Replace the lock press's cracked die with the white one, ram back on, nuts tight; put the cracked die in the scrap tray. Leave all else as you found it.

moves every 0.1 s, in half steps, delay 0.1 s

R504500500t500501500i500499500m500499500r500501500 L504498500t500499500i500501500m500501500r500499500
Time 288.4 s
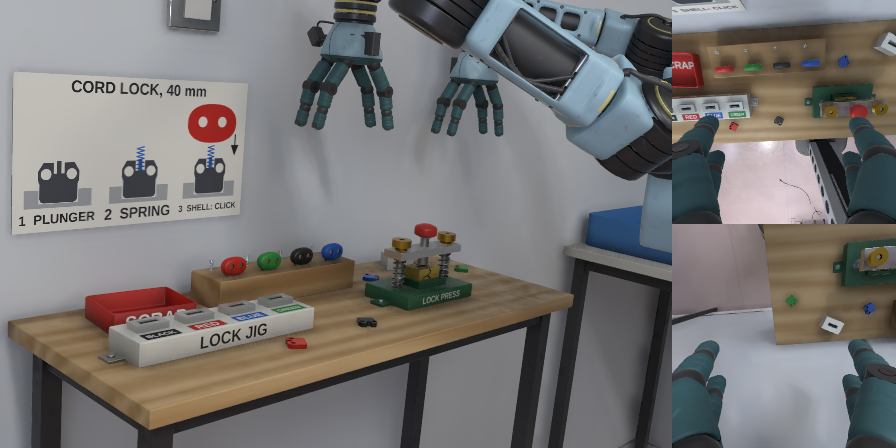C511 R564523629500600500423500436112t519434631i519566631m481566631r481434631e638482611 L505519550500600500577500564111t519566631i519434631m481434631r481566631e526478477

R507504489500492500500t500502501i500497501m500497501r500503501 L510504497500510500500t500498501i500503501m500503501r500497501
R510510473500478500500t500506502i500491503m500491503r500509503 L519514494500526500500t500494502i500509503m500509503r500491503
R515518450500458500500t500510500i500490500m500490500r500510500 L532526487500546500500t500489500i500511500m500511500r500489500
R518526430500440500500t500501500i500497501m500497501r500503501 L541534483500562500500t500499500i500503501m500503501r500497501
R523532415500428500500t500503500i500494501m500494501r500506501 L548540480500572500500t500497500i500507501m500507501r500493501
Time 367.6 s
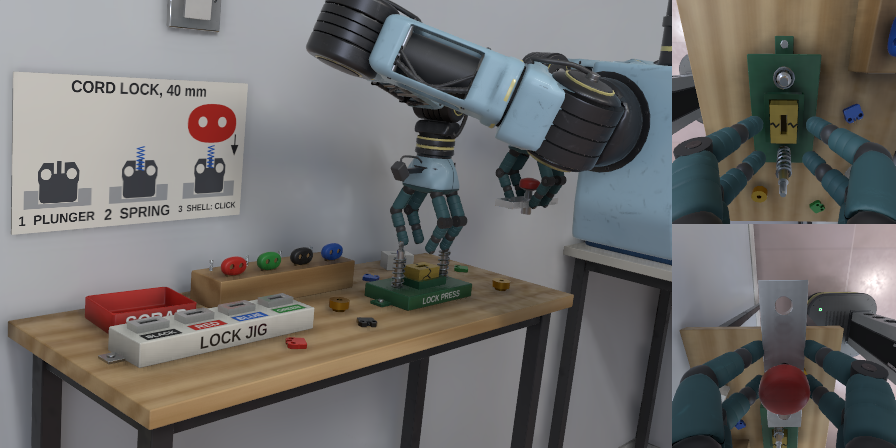C511 R591551614500600500569500428029t519477630i519523631m481523631r481477631e664496638 L541567571500600500431500572038t519527631i519474630m481474631r481526630e504490507

L503546496i500504501m500504501r500496501
R501498497 Lt500496501i500503501m500503501r500497501
L501512497t500498500i500499500m500499500r500501500
Lt500490497i500514496m500516495r500484495
Lt500481492i500529487m500530486r500470487
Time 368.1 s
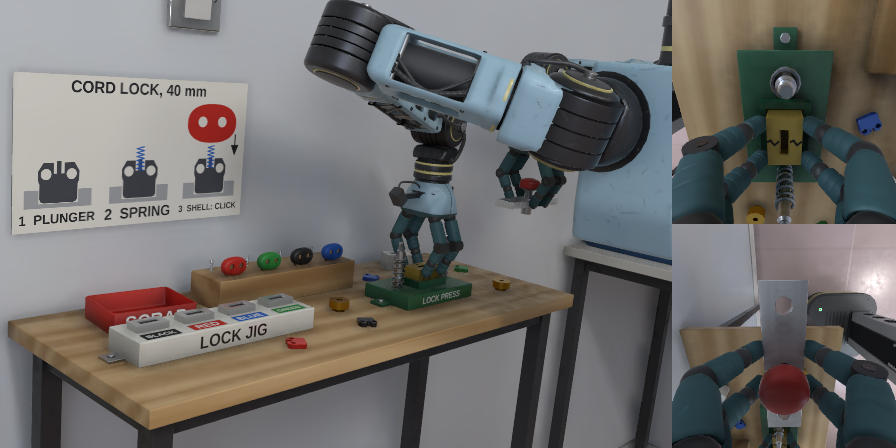C511 R591551614500600500569500428029t519477630i519523631m481523631r481477631e664496638 L542574571500600500431500572029t518523632i519477631m481478632r481523631e504494509

Lt500474487i500538478m500539477r500461478
Lt500475489i500537479r500462479
Lt500476489i500537479m500538478
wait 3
L499500498
hold
hold
L501484497
L501464497e504480494
L501434497e504468485
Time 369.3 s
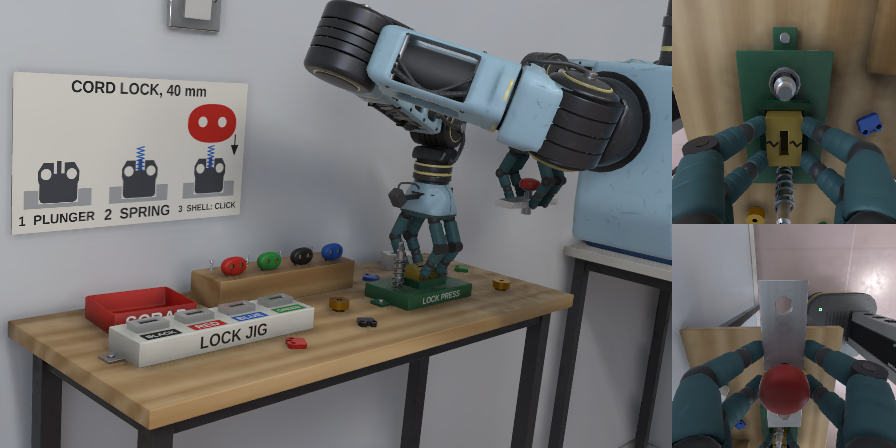C511 R591551614500600500569500428029t519477630i519523631m481523631r481477631e664496638 L541574571500600500431500572025t518521630i519479631m481480631r481521631e504494509

L496408495e504462476
L477390484e502458453
L449388469
L413418449
L383454432
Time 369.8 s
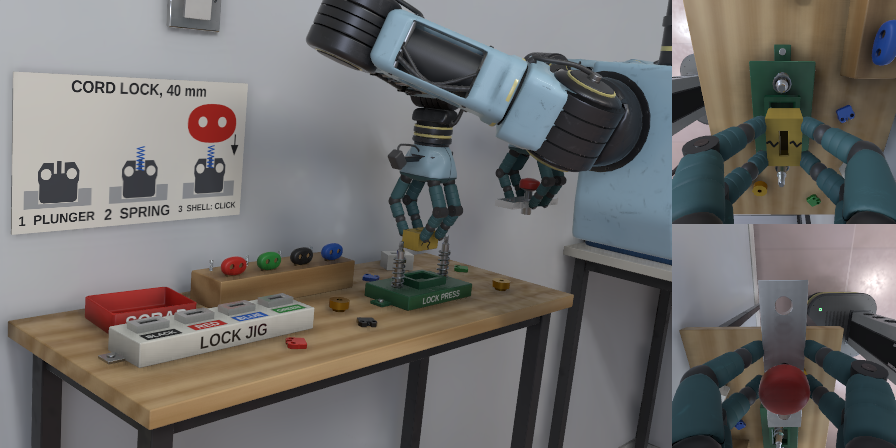C511 R591551614500600500569500428029t519477630i519523631m481523631r481477631e664497638 L538558569500600500431500572025t518520630i519479631m481480631r481521631e504487502

L363486419
L355502415
L351508412
L351508412e508538401
L351510412e512534414
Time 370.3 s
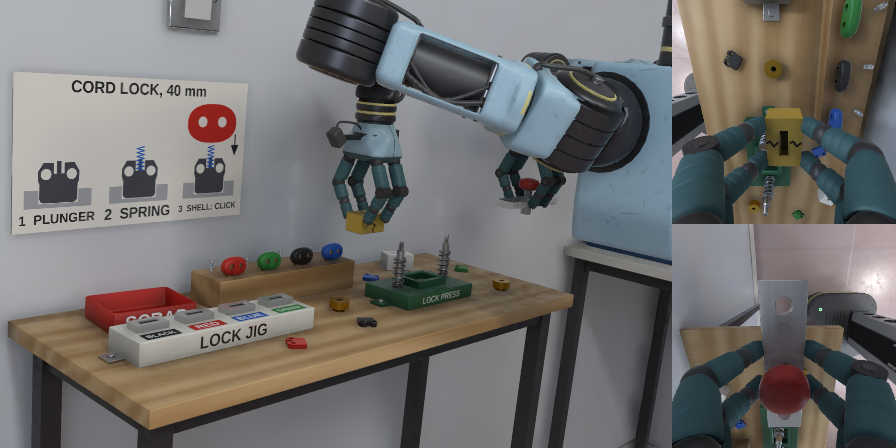C511 R591551614500600500569500428029t519477630i519523631m481523631r481477631e664497638 L514553555501600501431500572025t518520630i519479631m481480631r481521631e502492479

L351510412
L350510410
L350510410
L350510410
L350510410
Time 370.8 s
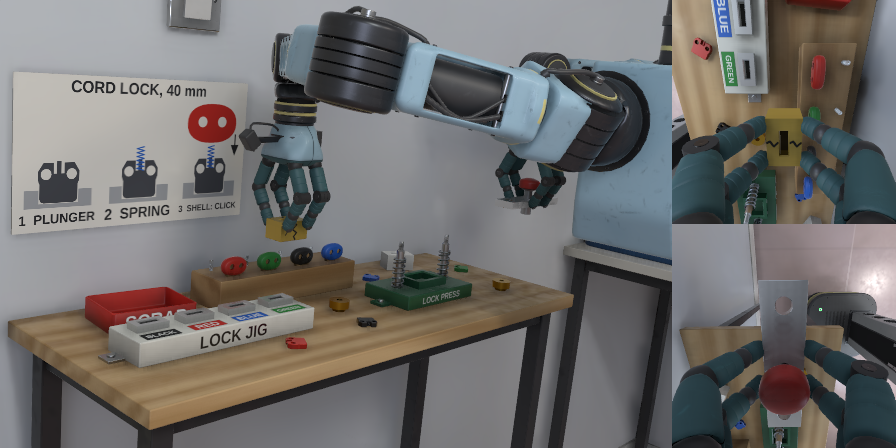C511 R591551614500600500569500428029t519477630i519523631m481523631r481477631e664496638 L485554539501600501431500572025t518520630i519479631m481480631r481521631e504499465

L348510411
L351512412t500477490e494502512
L355518415e492494524
L366526420e488494535
L397540439e486504536
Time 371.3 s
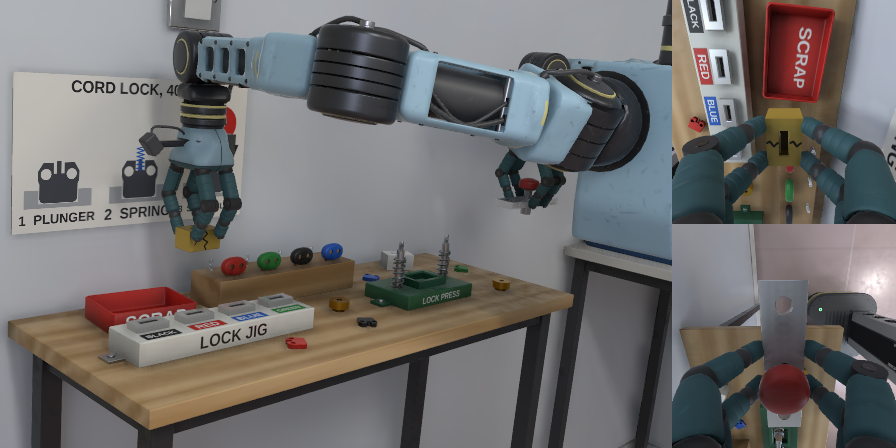C511 R591551614500600500569500428029t519477630i519523631m481523631r481477631e664496638 L456557523502600501431501572025t518521630i519479631m481480631r481521631e505501463

L435550458
Rt500523491i500462479m500462479 L466542476
L488526488
hold
hold
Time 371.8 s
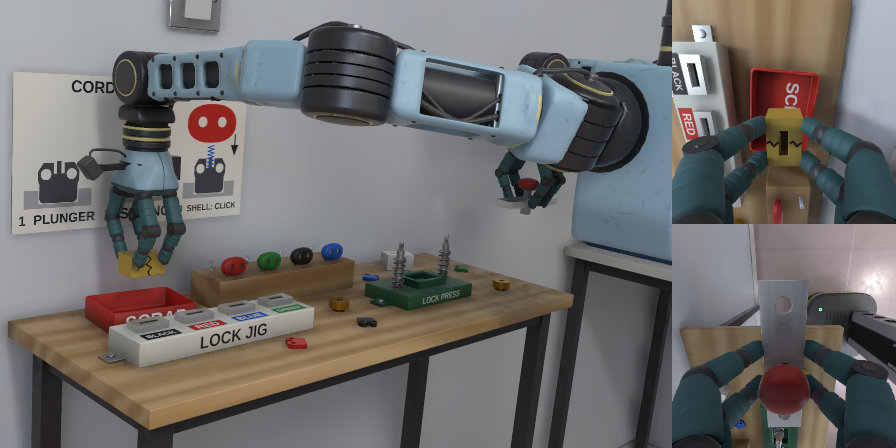C511 R591551614500600500569500428029t519477630i519523631m481523631r481477631e664497638 L442564515501600500431500572025t518521630i519479631m481480631r481521631e503502468

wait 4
L503496501
hold
hold
L506514499500510500500
L509534496500518500500
L509558496500518500500
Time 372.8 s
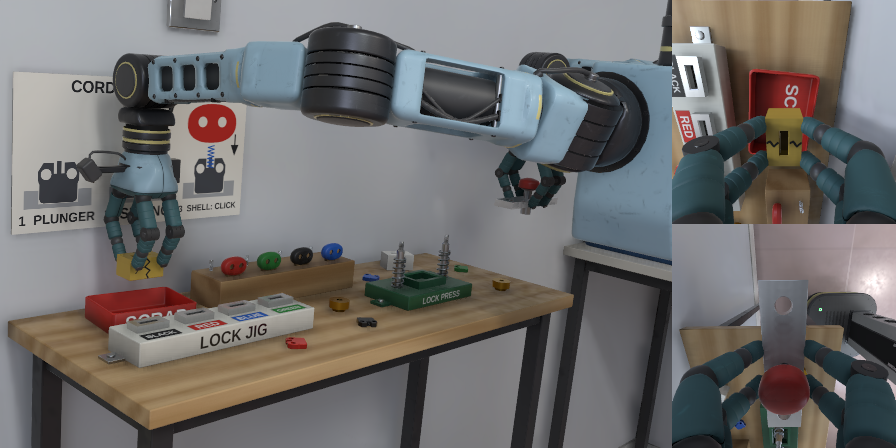C511 R591551614500600500569500428029t519477630i519523631m481523631r481477631e664497638 L442565515500600500432500573025t518521630i519479631m481480631r481521631e503502468

L509570496500514500500
L505564497
L504550498t500483494i500530486m500530485r500470486
L504528498t500494499i500511497m500511497r500489497
Lt500501500i500499500m500499500r500501500
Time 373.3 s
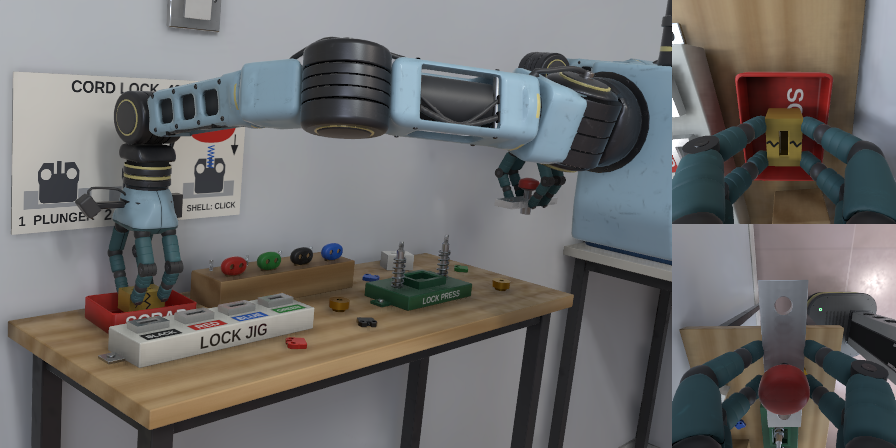C511 R591551614500600500569500428029t519477630i519523631m481523631r481477631e664497638 L443577514500600500438500579025t518521630i519479631m481480631r481521631e502506468

Lt500503500i500497500m500497500r500503500
Lt500503500i500496500m500496500r500504500
hold
Lm500497500
Lt500502500
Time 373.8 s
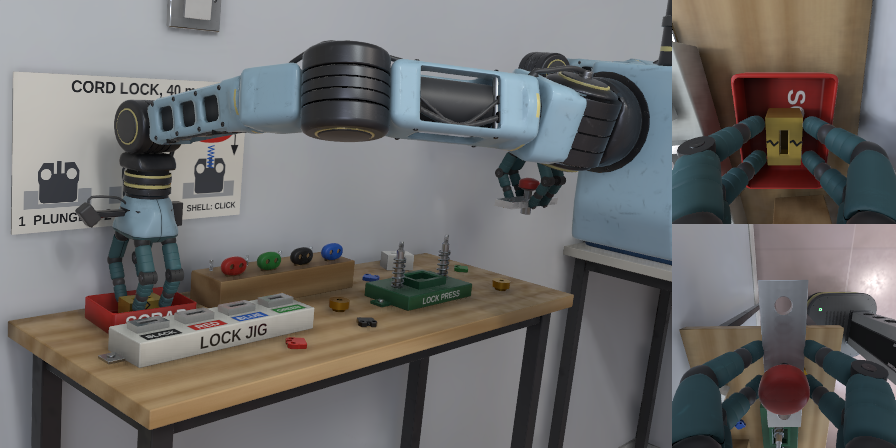C511 R591551614500600500569500428029t519477630i519523631m481523631r481477631e664497638 L443579514500600500438500579034t518525631i519474631m481474631r481526631e502506468

Li500499500r500501500
L502494499i500499500
L502476499i500499500
L503450501t500502500i500497500m500498500r500502500
L503410501500504500500
L512380506500506500500t500504500i500496500m500496500r500504500
L538380528500510500500
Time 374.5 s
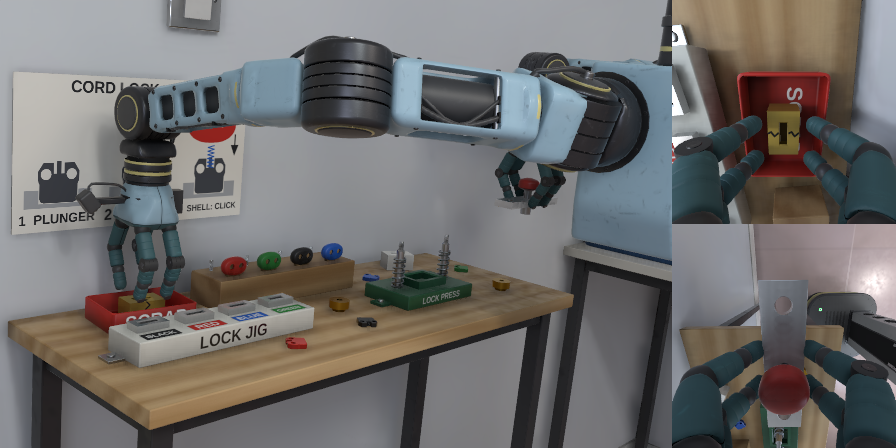C511 R591551614500600500569500428029t519477630i519523631m481523631r481477631e664497638 L443570514500600500439500579040t518528631i519472631m481472631r481528631e503504466

L569398556500512500500t500504500i500496500m500496500r500504500e505470493
L598434579497512499500e505474497
L618464597497512499500t500503500i500496500m500496500r500504500
L627484607499512498500
L630494613499512498500t500503500i500497500m500496500r500504500
